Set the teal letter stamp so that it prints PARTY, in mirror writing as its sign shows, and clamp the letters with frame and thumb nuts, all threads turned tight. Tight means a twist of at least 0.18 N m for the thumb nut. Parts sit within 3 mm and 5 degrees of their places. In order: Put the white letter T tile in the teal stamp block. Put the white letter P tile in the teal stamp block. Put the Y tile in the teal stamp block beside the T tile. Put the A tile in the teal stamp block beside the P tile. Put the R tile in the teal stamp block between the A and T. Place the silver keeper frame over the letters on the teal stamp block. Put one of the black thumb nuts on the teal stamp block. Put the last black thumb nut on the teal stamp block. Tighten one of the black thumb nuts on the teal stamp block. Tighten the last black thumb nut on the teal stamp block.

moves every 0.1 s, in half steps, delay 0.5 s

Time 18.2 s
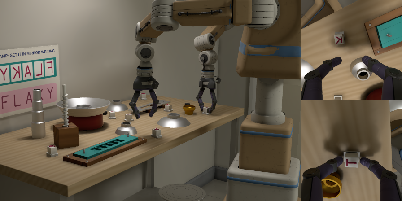C513 R566622763500600500562500422031t500476646i500523647e589521799 L495606671500600500417500444041t500529646i500472646e514513626

Rt500505498i500491497
Rt500509496i500485494
Rt500510496i500485494
R500498497t500510496i500485494
Rt500510497
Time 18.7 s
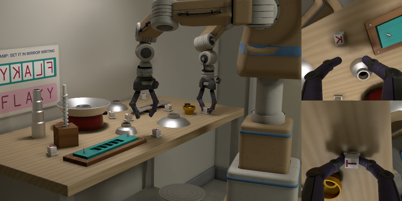C513 R566622763500600501562501422023t500480646i500520647e589521799 L495606671500600500417500444041t500529646i500472646e514513626

hold
hold
R501482499500502500500
R500464497500504500500
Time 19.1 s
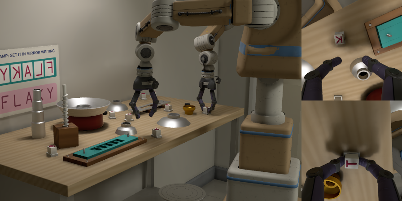C513 R566622763500600501562500422021t500481645i500518646e589521799 L495606671500600500417500444041t500529646i500472646e514513626

R495454487500512500500
R486452474500518500500
R475452456500524500500
R466452445500528500500
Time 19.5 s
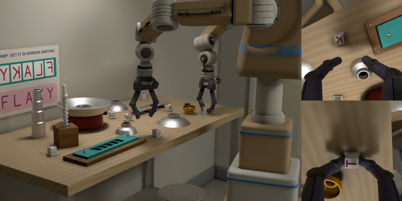C513 R565621762500600501562500421021t500481646i500518646e589521799 L495607671500600500417500444041t500529646i500472646e514513626

R465456441500528500500
R468462446500526500500e457476458
R475474456500520500500e464474462
R483486468500516500500e471478466
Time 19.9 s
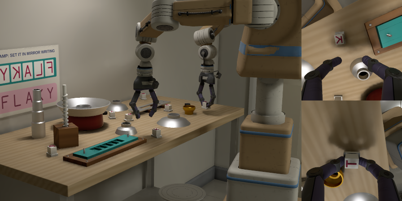C513 R563613759500600501554501416021t500481646i500518646e586516797 L495606671500600500417500444041t500529646i500472646e514513626

R491502481500512500500e483494480
R495514490499508501500e492508490
R500512497
R501500499500502500500
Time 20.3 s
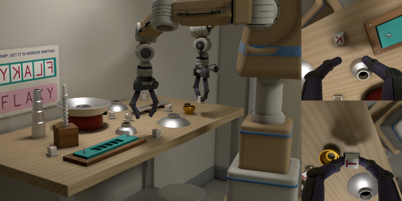C513 R556605748500600500537500407021t500481646i500518646e577511788 L495607671500600500417500444041t500529646i500472646e514513626

hold
hold
B500501501
B504507508
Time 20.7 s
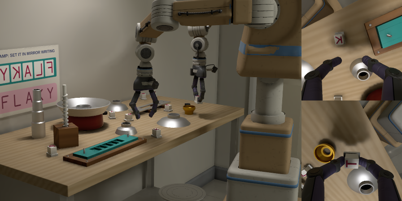C513 R553607744500600500530500404021t500481646i500518646e574511785 L495607671500600500417500444041t500529646i500472646e514513626

B511518520
B519531534
B525541545
B529548553
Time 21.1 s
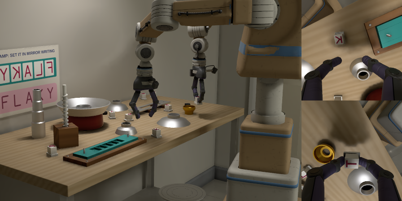C513 R554607744500600500529500404021t500481646i500518646e574511785 L495606671500600500417500444041t500529646i500472646e514513626

B531552558
B529551556
B527547552
B523538542
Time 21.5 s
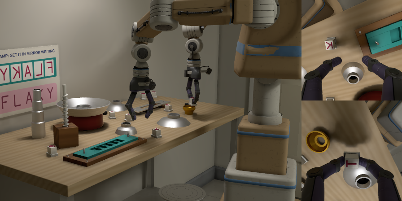C513 R537607730500600500537500407021t500481646i500518646e554511772 L486607652500600500423500437041t500529646i500472646e508513609

B516525528
B508513514
B505507509
B509509513
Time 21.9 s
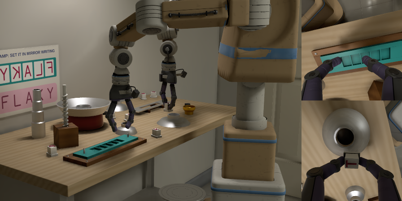C513 R513607704500600500550500414021t500481646i500518646e521511746 L474607619500600500433500426041t500529646i500472646e501513576

B518516523
R494498492 B526523532
B532529541
B535532546
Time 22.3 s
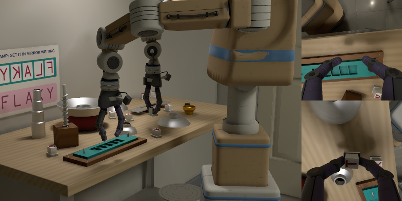C513 R503607690500600501557500418021t500481646i500518646e510511735 L469607602500600500438500422041t500529646i500472646e500512565

B538535550
B537534549
B536534547
B532530542
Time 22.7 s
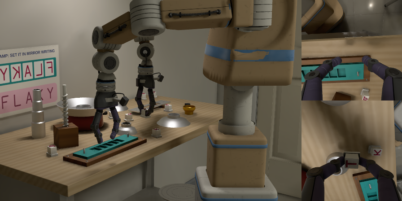C513 R491607677500600500563500422021t500481646i500518646e492511719 L464607587500600500444500417041t500529646i500472646e497513550

B525523533
B518516523
B509508512
hold
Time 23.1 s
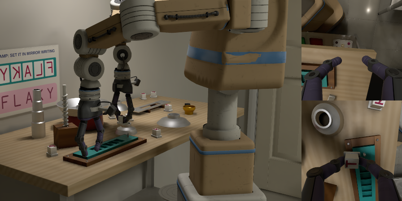C513 R471607650500600500573500432021t500481646i500518646e466511692 L457606557500600500456500410041t500529646i500472646e495513524

hold
hold
hold
hold
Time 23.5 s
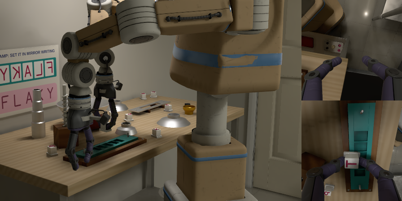C513 R461607631500600501579500438021t500481646i500518646e454511677 L455607537500600500464500407041t500529646i500472646e496512511

hold
hold
R502502489
R503508473500498500500
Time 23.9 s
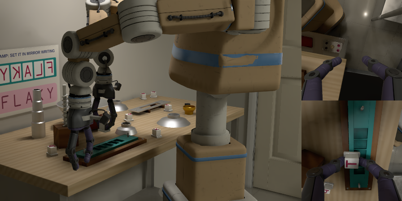C513 R461607631500600500579500438021t500481646i500518646e454511677 L455606538500600500465500406041t500529646i500472646e496513512

R504514457500496500500
R503518452
R504522457499496501500
R503524470
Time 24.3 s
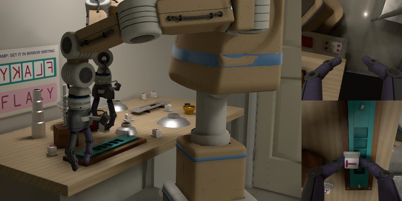C513 R461607630500600500579500438021t500481646i500518646e454511676 L455606538500600500464500407041t500529646i500472646e496513512

R503524484
R501518496
R501510501
hold
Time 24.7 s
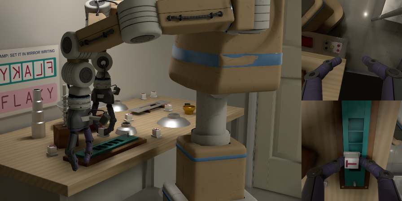C513 R461611621500600500580500440021t500481646i500518646e455515667 L455607538500600500464500407041t500529646i500472646e496513512

hold
hold
R501498501500498500500
R497498500
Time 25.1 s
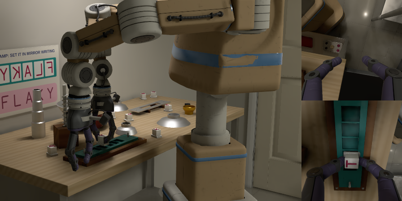C513 R461616619500600500581500441021t500481646i500518646e455518664 L455607538500600500464500407041t500529646i500472646e496513512

R496500502501498499500
R499502501
R501504501
R501506501
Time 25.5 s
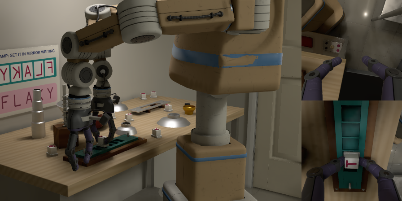C513 R461616619500600500581500441021t500481646i500518646e455518664 L455607538500600500464500407041t500529646i500472646e496513512

R501508501
R503508500
R503506500
hold
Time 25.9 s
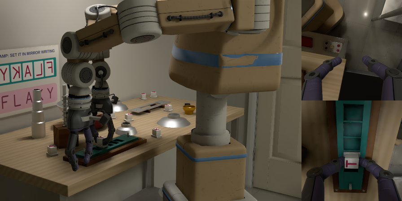C513 R460617619501600501582500442021t500481646i500518646e456518664 L455607538500600500464500407041t500529646i500472646e496513512

hold
hold
Rt500505499i500493498
Rt500499500i500499500
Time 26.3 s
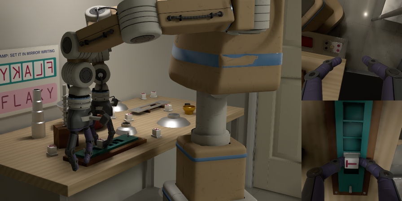C513 R460619619501600501582500442021t500481646i500518646e456520664 L455607538500600500464500407041t500529646i500472646e496513512

Rt500498500i500502500
Rt500496500i500504500
Rt500495500i500506500
Rt500495500i500507500
Rt500497500i500506500
Ri500505500
R501488501t500498500i500505500
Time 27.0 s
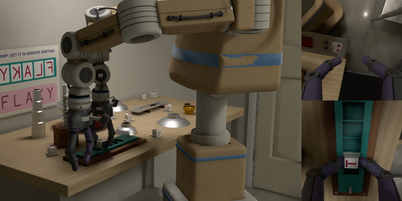C513 R460619619500600501582500442025t500478646i500520646e456520664 L455607538500600500464500407041t500529646i500472646e496513512

R501468501i500505500
R497452500500502500500i500501500
R490448499501506501500i500498500
R470456494500508500500
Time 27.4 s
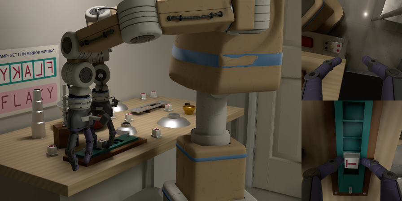C513 R460619619500600501582500442036t500474646i500527646e456520664 L455607538500600500464500407041t500529646i500472646e496513512

R443474491500510500500
R417486490500514500500e502484480
R399494486500516500500
R393496484499518501500
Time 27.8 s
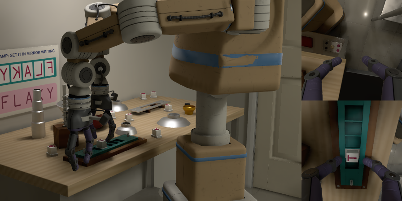C513 R459611619500600501580500441041t500472646i500530646e455515665 L455606538500600500464500407041t500529646i500472646e496513512

R399498486500518503500
R413502489500514503500
R429510492500512503500
R452518494500510503500
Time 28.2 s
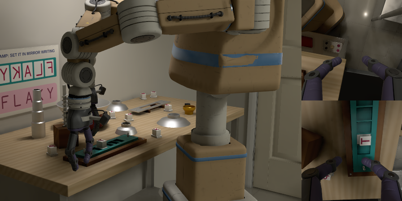C513 R439608616501600500573500432039t500472646i500528646e455511661 L455607538500600500464500407041t500529646i500472646e496513512

R477524495500508503500
R493518499
R501508501
hold
